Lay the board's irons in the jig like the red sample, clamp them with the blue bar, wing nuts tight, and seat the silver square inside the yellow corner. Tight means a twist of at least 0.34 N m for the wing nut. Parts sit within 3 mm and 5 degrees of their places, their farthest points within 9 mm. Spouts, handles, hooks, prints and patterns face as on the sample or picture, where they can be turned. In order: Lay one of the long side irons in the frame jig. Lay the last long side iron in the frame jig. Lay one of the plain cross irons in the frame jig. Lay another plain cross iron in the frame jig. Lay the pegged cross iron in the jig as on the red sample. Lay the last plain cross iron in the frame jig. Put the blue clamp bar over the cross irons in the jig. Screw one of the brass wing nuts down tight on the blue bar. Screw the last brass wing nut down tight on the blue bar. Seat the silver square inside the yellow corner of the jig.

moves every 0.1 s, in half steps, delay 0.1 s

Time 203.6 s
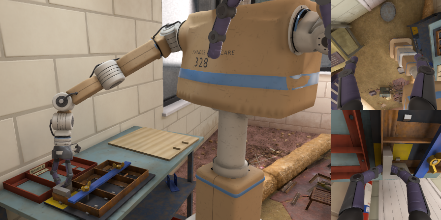C514 R402622456497596474588491454011t500487645i500515646e448524488 L529500324500600500436500577126t500575646i500426647e575435357

R506490501t500496500i500503500
Rt500492500i500506499
R509490504t500492500i500506499
R509478504t500495501i500504500
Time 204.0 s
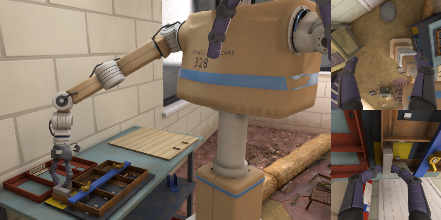C514 R402622456497596474588490454021t500482645i500519647e447524490 L529500324500600500436500577126t500575646i500426647e574435357

R509464504t500498501
R511446504
R513434505501500504500
R522428509502500510500
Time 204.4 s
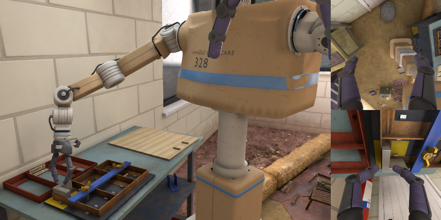C514 R402615456496596474588491454030t500477646i500523647e446525503 L529500324500600500436500577126t500575646i500426647e575435357

R534430513505502515500e501488571
R544432515506502519500
R553436517507502523500
R553444519507502525500
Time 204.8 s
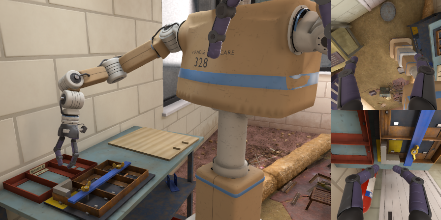C514 R408600459484596478588503452030t500477646i500523647e446523520 L529500324500600500436500577126t500575646i500426647e575435357

R547454517507502521500e498482519
R537464512505502515500e493480506
R524476507504500509500e491484498
R515486503503500505500e493490495
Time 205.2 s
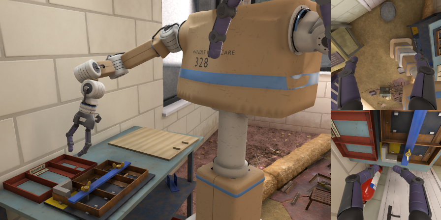C514 R417590463468593482585520451030t500477646i500523647e446519528 L529500324500600500436500577126t500575646i500426647e574435357

R508492500
hold
hold
hold
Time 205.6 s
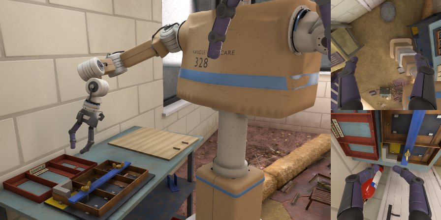C514 R418589464466593484584522451030t500477646i500523647e446518527 L529500324500600500436500577126t500575646i500426647e574435357

hold
hold
R502498500
hold
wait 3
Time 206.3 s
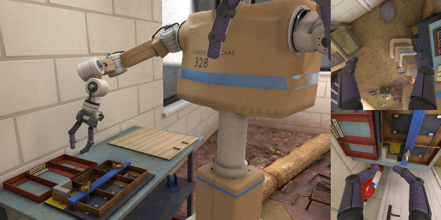C514 R418589464466593484584522451030t500477646i500523647e445518527 L529500324500600500436500577126t500575646i500426647e574435357

hold
hold
hold
hold
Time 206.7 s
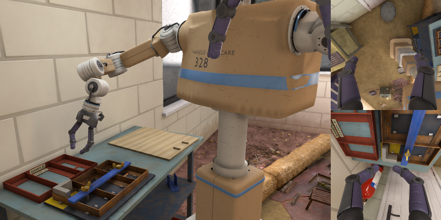C514 R418589464466593484584522451030t500477646i500523647e445518527 L529500324500600500436500577126t500575646i500426647e574435357

hold
hold
hold
hold
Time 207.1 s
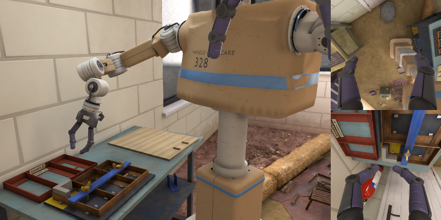C514 R418589464466593484584522451030t500477646i500523647e445518527 L529500324500600500436500577126t500575646i500426647e574435357

done
